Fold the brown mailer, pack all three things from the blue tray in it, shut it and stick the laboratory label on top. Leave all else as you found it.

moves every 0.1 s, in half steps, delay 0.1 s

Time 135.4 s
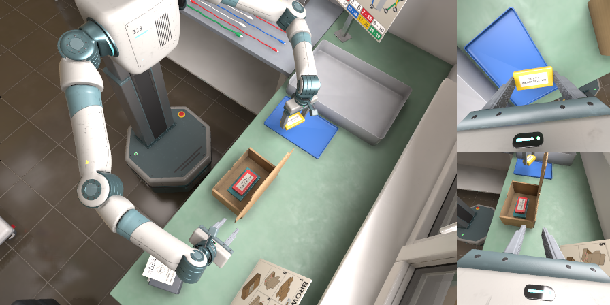C566 R511775303542573554578501438044e414721318 L581806424500600500416500446099e571736509

L434480415500458500500
L424480400500476500500e481510394
L416482391e475506384
L410484388498496499500e469504378
L405490389
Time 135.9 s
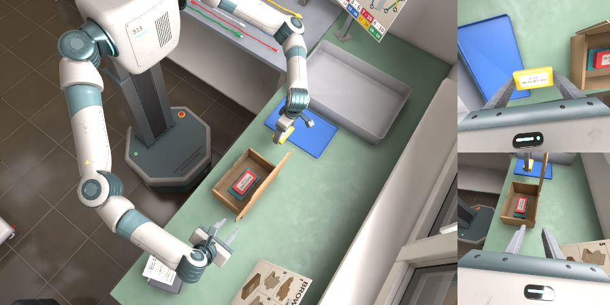C566 R511775303542573554578501438044e414721318 L569802408500600500435500424099e568739490

L403492388
L401494389
L401496389
L399498390
L399498390
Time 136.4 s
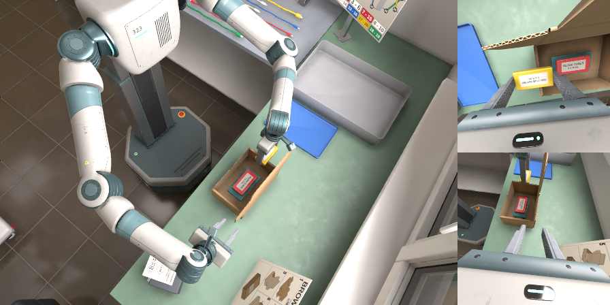C566 R510775303542573554578501438044e414721318 L548801380500600500436500423099e558741465

L399496390e421486382
L411496402e424482393
L441496435
hold
hold
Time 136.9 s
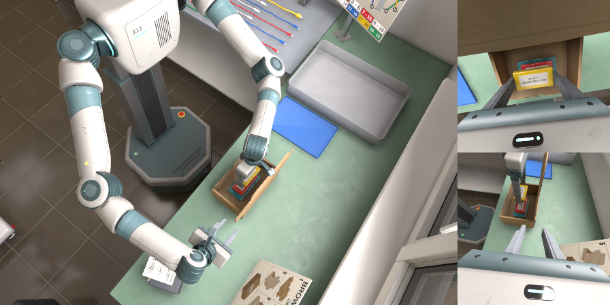C566 R510775302542573554578501438044e414721318 L529801358500600501436501424099e543739442

hold
hold
hold
hold
L499524502
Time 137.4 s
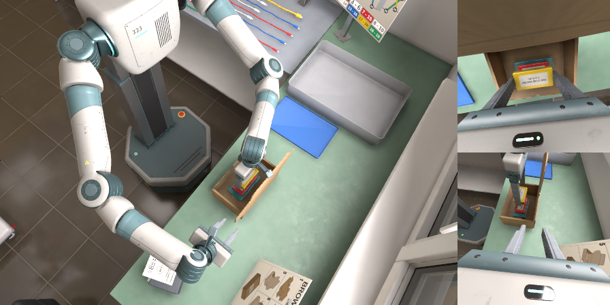C566 R511775303542573554578501438044e414721318 L528801357500600500436500423099e543739441

L498550503
L498566503
L498562503500498500500
L498548503
L498534503
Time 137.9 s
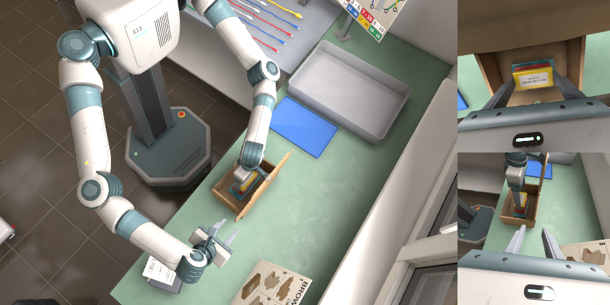C566 R510775302542573554578501438044e414721318 L528810357500600500436500423099e540743441

L500518504
L501506503500500500512
L501500503
hold
hold
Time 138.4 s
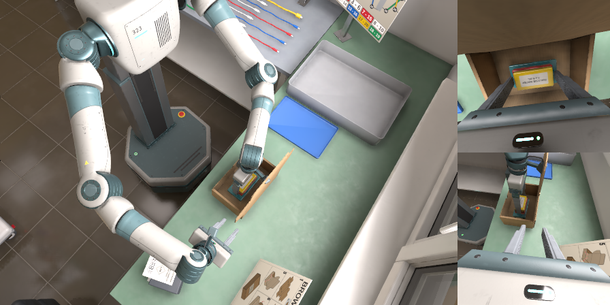C566 R510775302542573554578501438044e414721318 L527815357500600500436500423111e539745441

hold
hold
hold
hold
L501498505
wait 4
L501464505498502499500
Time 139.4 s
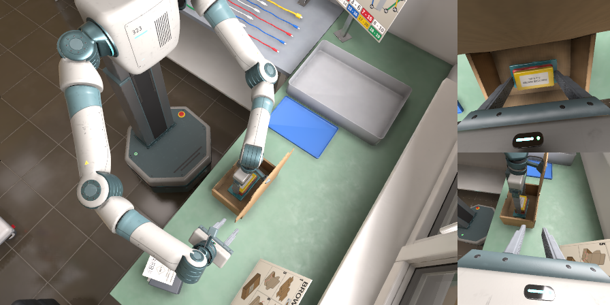C566 R510775302542573554578501438044e414721318 L528815357500600500436500423111e539745442

L503430506498506499500
L512412516497516498500e536460509
L519420527496528500460
L530438540492548498460
L540452551489562498460
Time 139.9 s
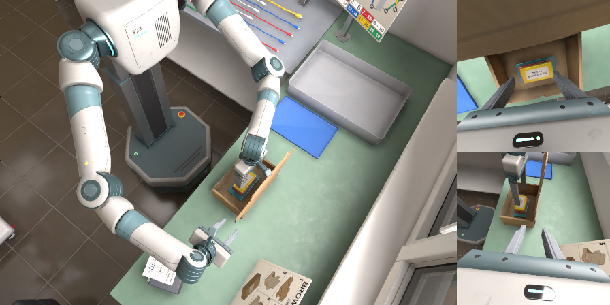C566 R510775302542573554578501438044e414721318 L529803359501600498430499428103e545740444

L545460558488574497460
L548462560486580496466
L547464562486584496500
L547466562486584496500
L547466562486584496500
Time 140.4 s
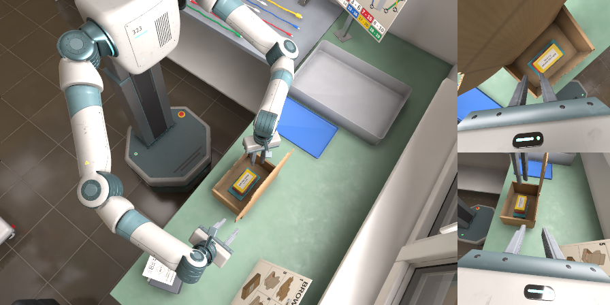C566 R511775303542573554578501438044e414721318 L539793371500599487402497480030e558736461

L547466562486584496500e551470588
L550466561486584496500e546468587
L550464561486582496500
L554462559485576498500
L557458557483566502514
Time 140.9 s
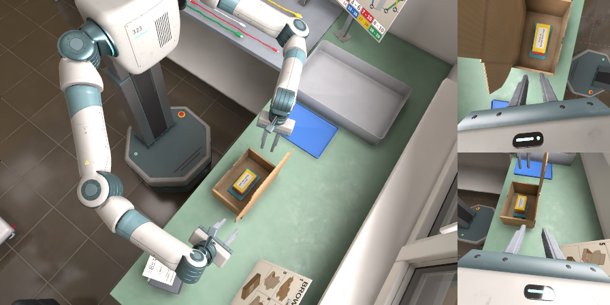C566 R510775303542573554578501438044e414721318 L550786384492597479408501540030e569730480

L570452550481550510500
L582444541478534517500
L592446521472518528500
L592454498468508535500
L584476463461504542500
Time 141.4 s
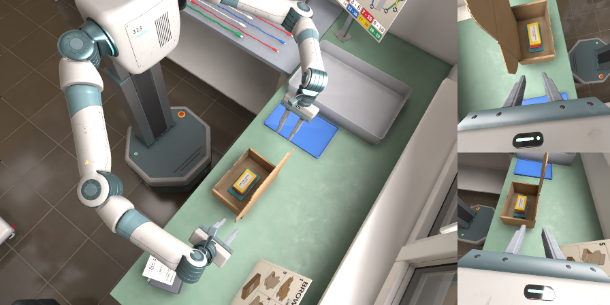C566 R511775303542573554578501438044e414721318 L566776393474591468424502565044e574726498

L570494436459502543500
L545504443467500532500
L520504465481498517500
hold
hold
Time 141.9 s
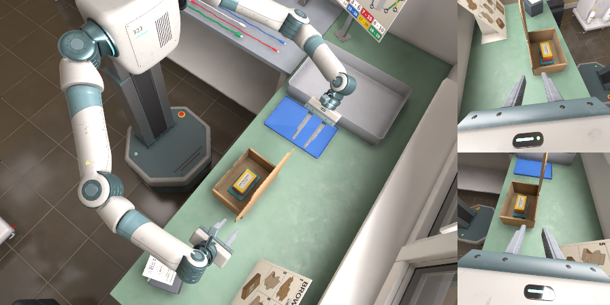C566 R511775302541573554578502438044e414721318 L578775383454573450425498566044e571732495

hold
hold
hold
hold
L497498501
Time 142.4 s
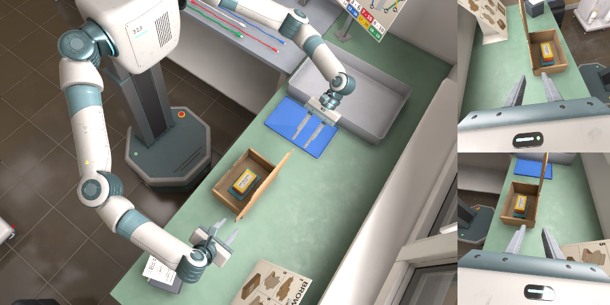C566 R511775303542573554578501438044e414721318 L578775383455573449424499565044e571733495

L497498501
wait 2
R514522520500502500500 L485522482
R531546539500504500500 L472544465
R541564552500506500500 L458564452
R541566552 L458566452e478528455
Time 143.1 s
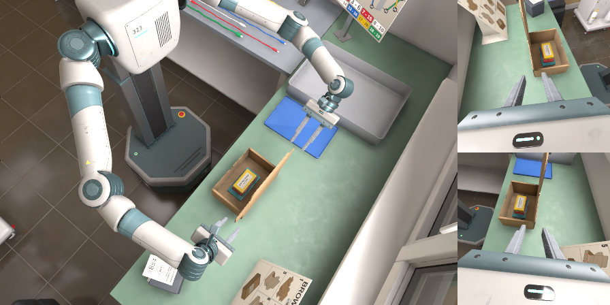C566 R513778305542573553578501437044e415723319 L576778380455573449425499566044e570734492

R539560548 L460562458
R530550543500500500460 L465550465500498500460
R520532530500500500460 L475532479500498500460
R511516518500502500470 L484516491500498500474
R501504510500512500500 L491508499501488498500
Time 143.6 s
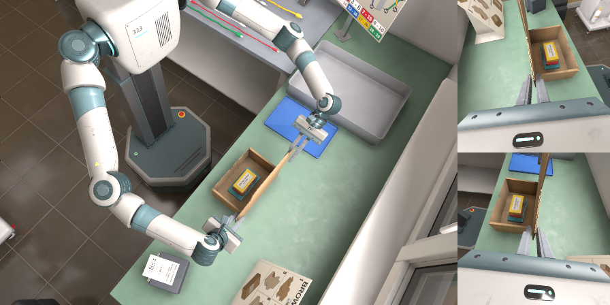C566 R520790314543573553577502436002e418730322 L568790371455573449424499565002e566740485

R500506512500524500500e458506492 L487508502503476499500
R497506517499540502500 L485508503503460499500
R495506520501554503500 L479508504503446499500
R493506524499564502500 L475508506503436499500
R492506525499568502500 L473508507503432499500
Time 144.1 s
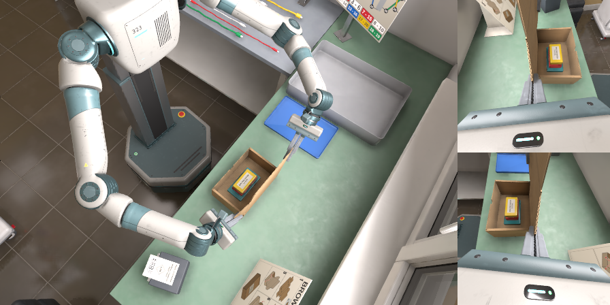C566 R520790315551574545565502424002e406731320 L568790372464573442415499552002e567742494

R493506528500566500500 L472508504503434499500
R496508527500562500500 L473510503500438500500
R497508529498558499500e461518507 L474510501498440499500
R496510530498558496500e472550521 L473510498497440498500
R498510531499558495500e484576532 L473512498495438497500
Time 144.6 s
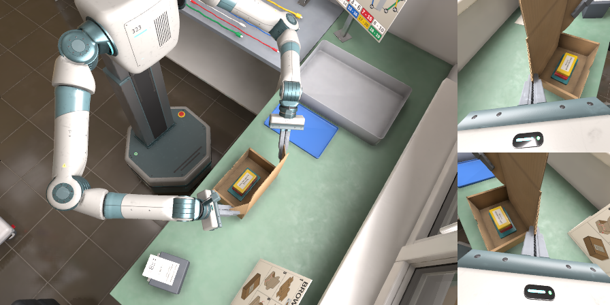C566 R518790319567573515521500402002e388730318 L563790373496573432400500505002e565747505

R498512531498560492500e496588539 L474512497493436496500
R501512531497562489500 L473514496489436496500
R502512529496562486500 L475514495487436495500
R502514529497560482500 L475514495484438495500
R503514527498560480500 L476516493481438496500e408578435
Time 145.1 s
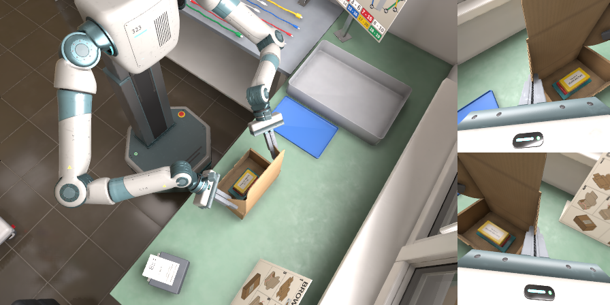C566 R517791325571566474470496405002e386749327 L557791373537565434411504454002e552765498

R504514525496558475500 L477516496476440493500e405572440
R502516524494554471500 L478518499474446489500e406564450
R497520521487540467500 L479522504469458482500e416558477
R492524518477524461500 L481526510465476473500e432550514
R487528514467508458500 L484530516464492463500e452542542
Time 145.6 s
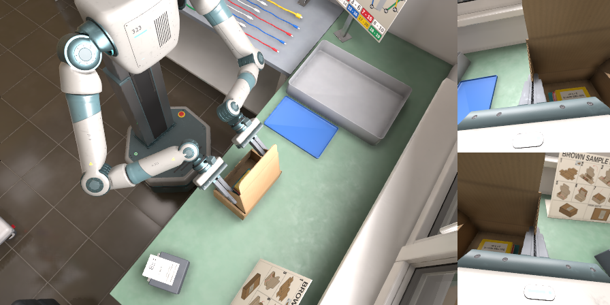C566 R517794330565549442433501426002e392772345 L553794372569549446439499421002e532781487

R482530511460496458500e438550566 L487532518464504454500e468532555
R484528512463492464500e447536555 L487530518471508458500e478520550
R487518511474494478500e468520535 L492520514482506471500
Re487510518 L495510509
R497502505
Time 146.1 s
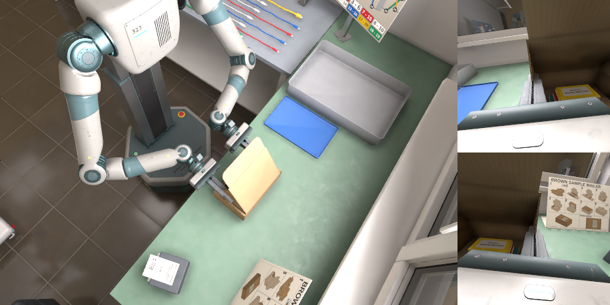C566 R515799331574516435434503425002e382782358 L550799374577516439438497421002e525787496

hold
hold
L497498505500500500520
L488496512
L469492529
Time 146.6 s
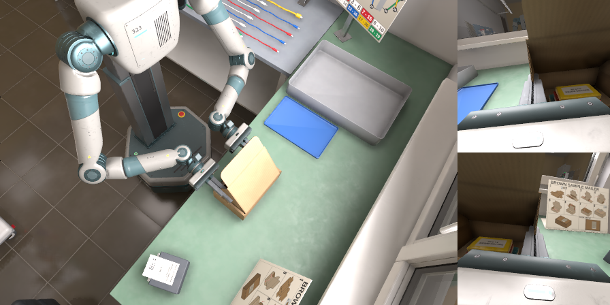C566 R514800332575512434434502425002e381783359 L550800374578512438438498422014e525787496

L450486545504502500500
L443474555517508503500e507500536
L448460558532514505540e528486532
L464446553556520507540e559466509
L479434548576526509516e580446477
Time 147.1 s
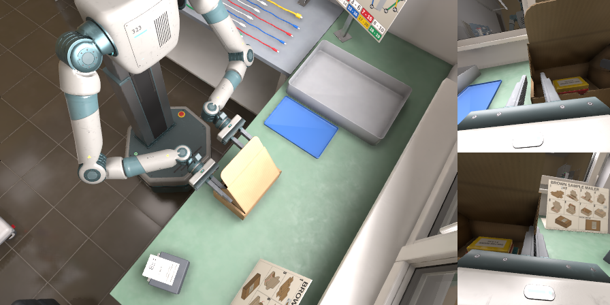C566 R514800332575512435434502425002e381783359 L540796383575519436435503424052e525788503

L486428540586532511500e594426439
L489424535592536512500e588418408
L487420522591540514500e574414386
L486414508587546514500e563404368
L485412486579550516500e570378367
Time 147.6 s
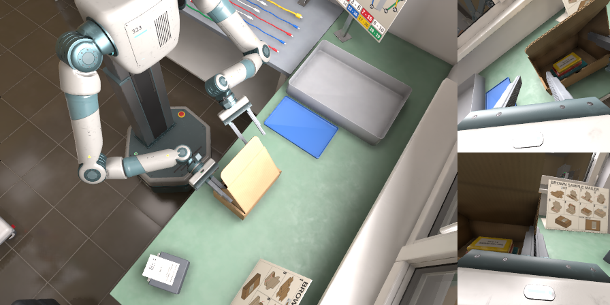C566 R514800332575512434434502425002e381783359 L537782391558561446419534452068e542774492

L487414471569552517500e578352379
L489414459562552520500e572340389
L489412447561556522500e552334387
L486414432562560525500e530334385
L479430413556560523500e511330386
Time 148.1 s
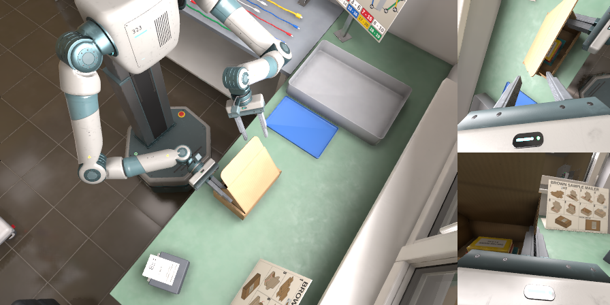C566 R514800332575512434434502425002e381783359 L535765384531590469406534505068e557745466

L473456399545556522500e492340394
L470486385535552520500e475350400
L472508377524546519500e453380401
L471522386519540516500e434422403
L469530410514532513500e428466417
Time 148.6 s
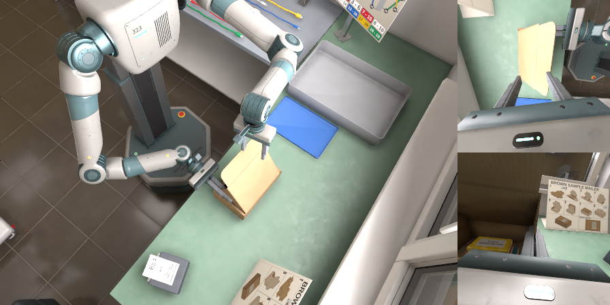C566 R514800332575512435434502425002e381783359 L530757362507600494415509551068e555712443

L463538448507522508500e446504445
L461546487501514503500
L463556511495508497500
L471562522490504489500
L478568522487500486500
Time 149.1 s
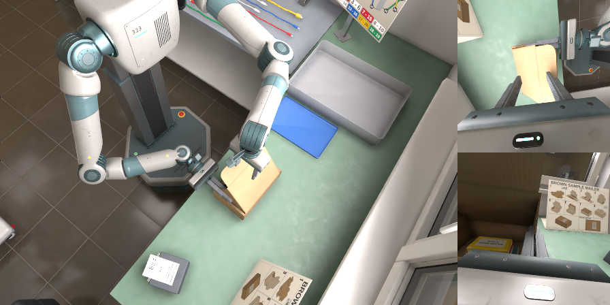C566 R514800332575512435434502425002e381783359 L523766350501600499424501565068e546711432

L486574515487500486500
L498576503496500495500
L509568496504500505500
L511550493507498508500
L510536494502498504491
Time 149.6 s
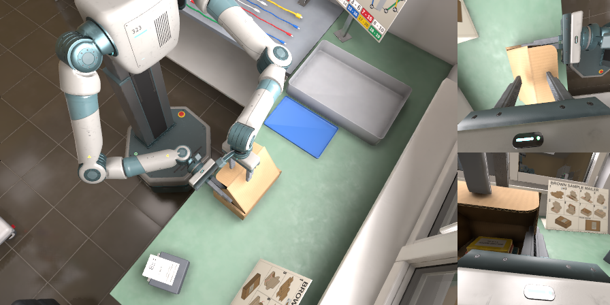C566 R514800332575512434434502425002e381783359 L521779353506600495425508565068e546719435

L506524497496498495500
L507516495487500486490
L509512496481500477500
L513510494475500471481
L513508494471498469500
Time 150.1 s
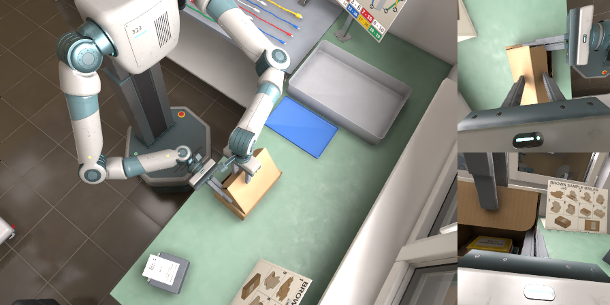C566 R514800331574512434433501425002e381783359 L522784351509599492425512565049e546722436

L510508494473500470500
L507506495480500479500
L506504497
hold
hold
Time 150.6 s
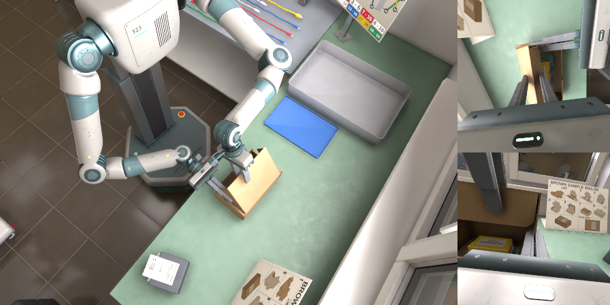C566 R514800332574512434434502425002e381783359 L524785350526594477429535561031e548723439

hold
R500498504501498498518
R496498507
R490496513
R472492528
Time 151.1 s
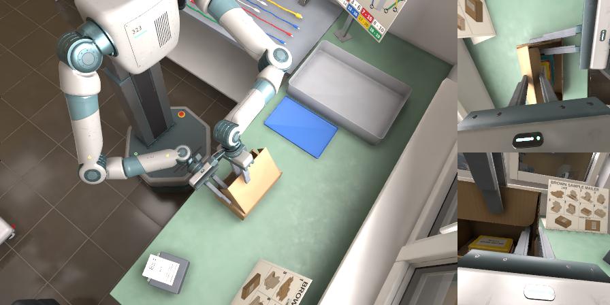C566 R514800332574512434434502425019e381783359 L524785349527593477429536561031e548723439

R452490546500502500500
R434486561500504500500e452508523 L502502504
R427482562498504503500e446502517 L500504504498500496500e500498500
R423478534488498516500e440478488 L497512510490500489500
R421474493479492532500e433448452 L493522512483500481500
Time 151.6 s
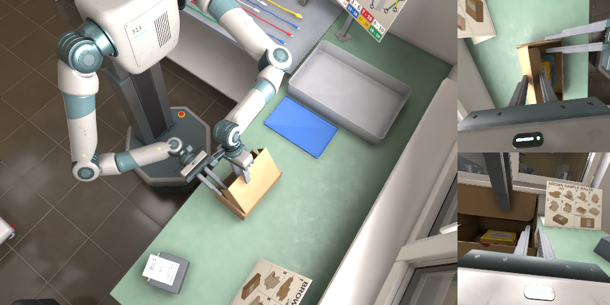C566 R505798339574513434433502426020e373784362 L524785349527593476429536561031e548723439

R420470446471486550500e429410412 L488532516477502473500
R420466414465482560500e430378390 L485538517473502470500
R421464398462480566500e432358386 L485542517471502467500
R417468396459480566500e430352401 L485544517471500469500
R410474401459478559500e421352426 L485542517477500475500
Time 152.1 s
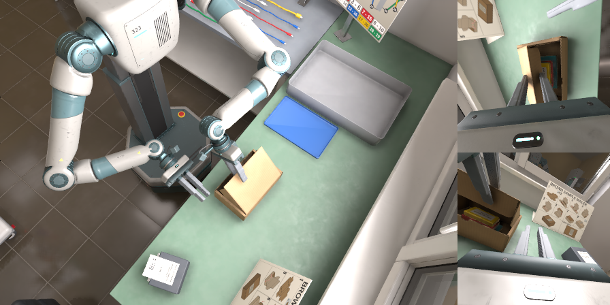C566 R487792330574524437446464423020e358765345 L522791352544581462439558554031e548729441

R401484412458474548500e410356452 L485536517486500485500
R390496422458472536500 L485530517502500501500
R382506429459470527500 L484522519517500519512
R379510434459468522500 L484516519530500532500
R377512437458466520500 L485510517535500539510
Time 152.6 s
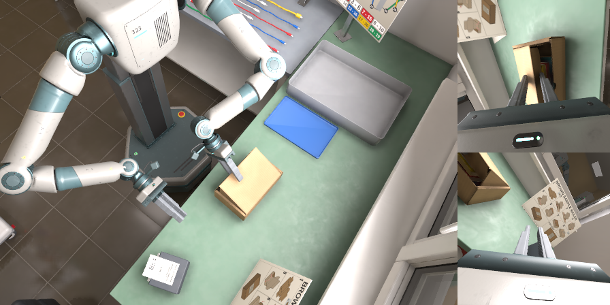C566 R466790310576530442478428434020e339735335 L519798354550575457444566550040e546735442

R377514440457464521500 L486508515539500541500
R377518440457464521500 L487508514538500543503
R378518438457464521500 L491510511538500543500
R378516438458464520500 L491510511538500543500
R379516441458464520500 L492512509538500543500
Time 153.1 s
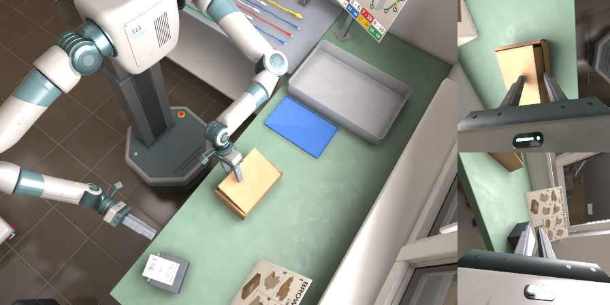C566 R440793295585525454503409458020e325714337 L516800357524595479429532563054e547732442

R385516442460466521500 L493514508539500541500
R416522446467470518500 L494518506535500539500
R456528449473476514500 L497520505529500533500
R516540453483484509500 L498516503519500523500
R557544457490492506500 L500510504
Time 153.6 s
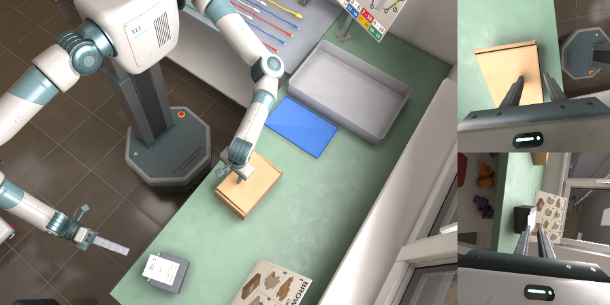C566 R420798282592525469522403487020e323710337 L515803358494600505425493566054e543732437

R560534472
hold
hold
hold
hold
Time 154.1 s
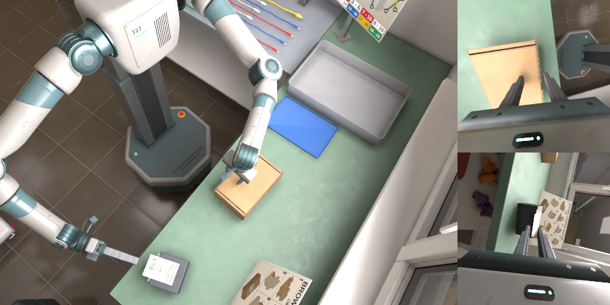C566 R428804276592526471525403492020e328721336 L515804358489599509426486566054e541733436

hold
R502496504
hold
R502496504
hold
hold
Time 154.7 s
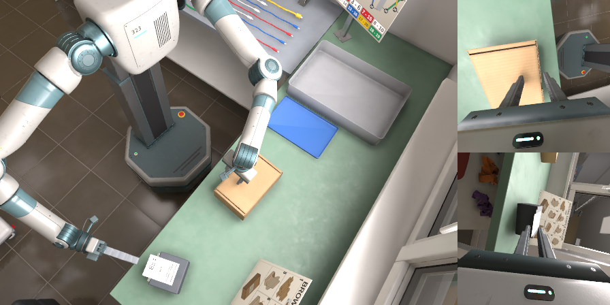C566 R428804276592526471525403492020e328721336 L515804358490599509426486566054e541733436

R518502497
R533506491
R544508488
R542508487
R537506489
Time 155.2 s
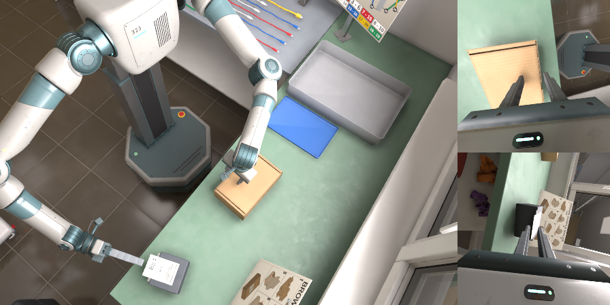C566 R433805274592526471525403492020e330724336 L515804358490599509426486566054e541733436

R530504492
R518502497
R509500501
hold
hold
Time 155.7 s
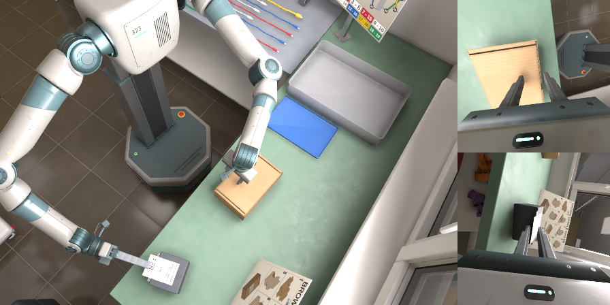C566 R438807272592526471525403492020e334728335 L515804358490599509426486566054e541733436

hold
R501498503500500500480
hold
hold
hold
R499508502501500503500
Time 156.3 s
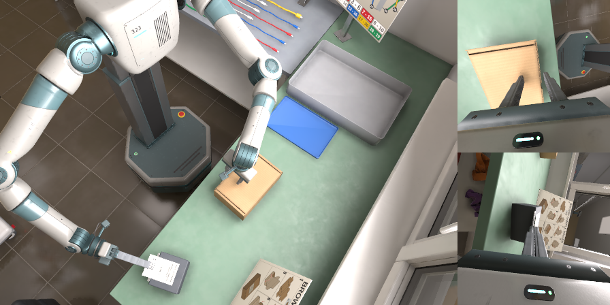C566 R439805272592524471523403492000e334728335 L515804358490599509426487566054e541733436

hold
hold
R497492505 L506478501
R492476509 L517458503499500497460e513472498
R486454515 L537452503498500496460e523464504
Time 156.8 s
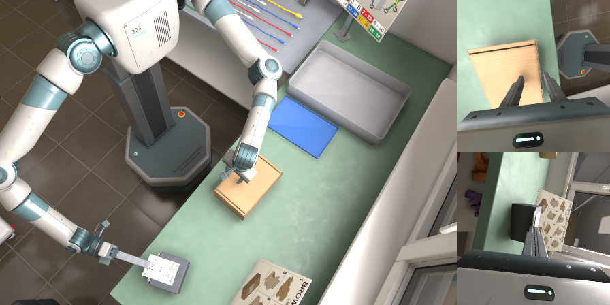C566 R439805272592525471523403492000e334728335 L515803358490599509426486566052e541733435

R481436521 L555460509496500495464
R481426528 L570472511494500494500
R490426533500502500500 L578480509494500494500
R512438539500506500500 L584484507494500494500
R536452546500510500500 L582486506494500494500
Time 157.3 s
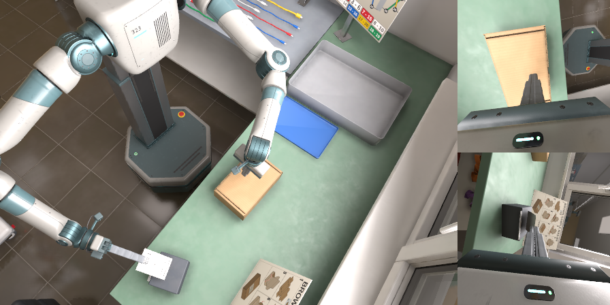C566 R435792277592526470525403492000e327715335 L528796359493600506426491566000e547727439

R559468550500512500500 L578486506493500492500
R570482555500514500500 L570488506
R576490556500514500500e508552507 L563488507494500494500
R577494554500514500500 L557488505494500494500
R577496554500514500500 L553488505
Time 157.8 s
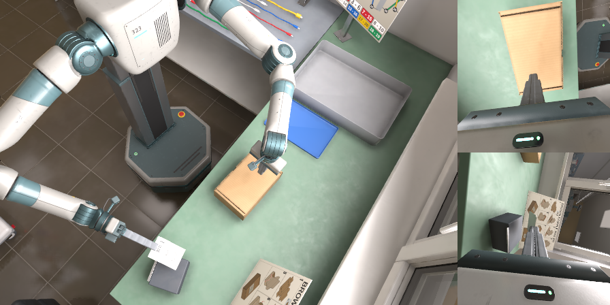C566 R448787287588526461524403489000e326715336 L544794360498600502425497566000e552724444

R582494555498516499500 L544490505496500495500
R592494561498518499500
R602496567500520500500
R607496571501522503500
R608496572501522503500e600602487
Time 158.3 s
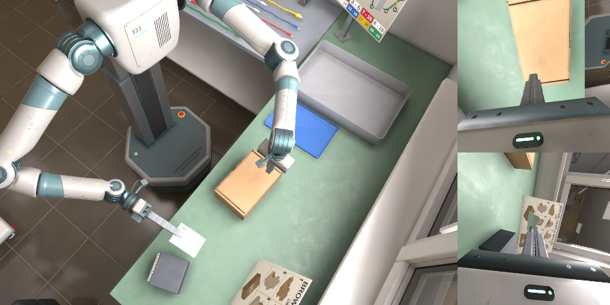C566 R467786299583525449521403487000e333730336 L550793361500600500425500566000e555723446

R608496572501522503500e613606492
R607496574499520502500e622608502
R604496579499516502500
R599498588500512500500
R594500597500508500500
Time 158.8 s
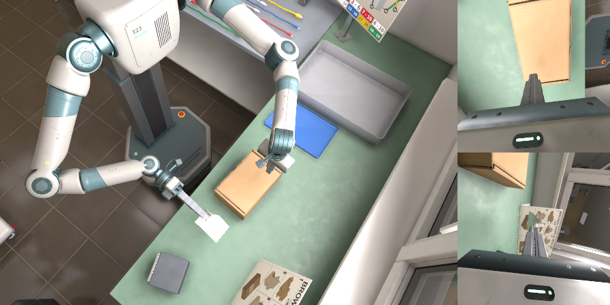C566 R490786315574526438520403484000e356753336 L550793361500600500425500566000e555723446

R588502602e615586537
R584504607e612576542
R583504608e611570548
R583506608e611566556
R582506610e611560560
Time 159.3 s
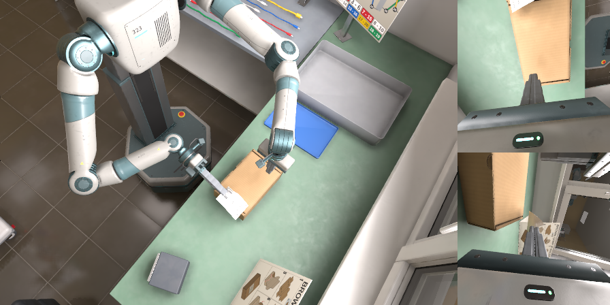C566 R508787337572526436520403483000e380771345 L550793361500600500425500566000e555723446

R582506610e611554564
R570504594e596542558
R545500561
hold
hold
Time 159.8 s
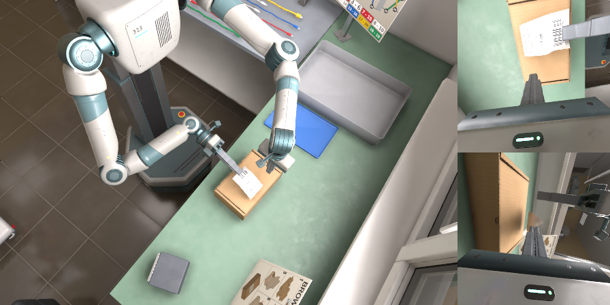C566 R522788356572526436520403483000e400782357 L551793361500600500425500566000e555723446

hold
hold
hold
hold
L500498504
R497500501
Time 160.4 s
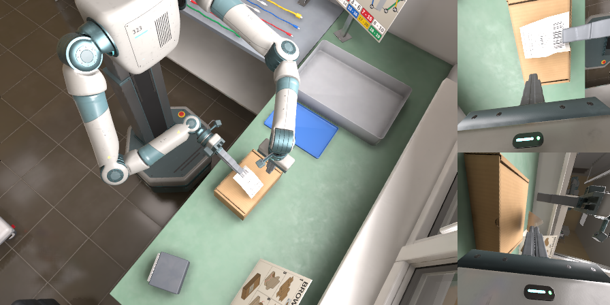C566 R522788356572526436520403483000e401782358 L550793361500600500425500566000e555723446

L500498504
hold
hold
R498516503 L481504482
R498534503 L460508461
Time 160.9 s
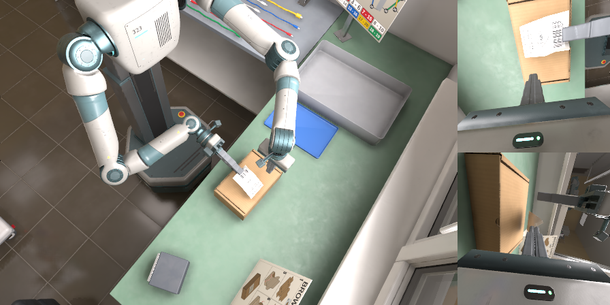C566 R522789356572526436519403483000e400782358 L550793361500600500425500566000e555723447

R495546504 L443514443
R494546503 L439518439
R494542506 L443526443
R494536506 L450532450
R496524507 L464538463
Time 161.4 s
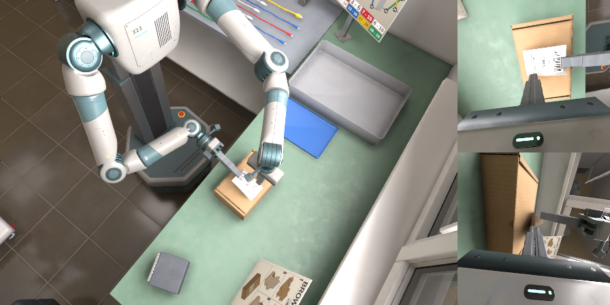C566 R521798356572526436519403483000e398784360 L540797349500600500425500566000e545724435

R497512505 L475542476
L485540489
L493532496e479510488
L500520500
R500498504500500500513
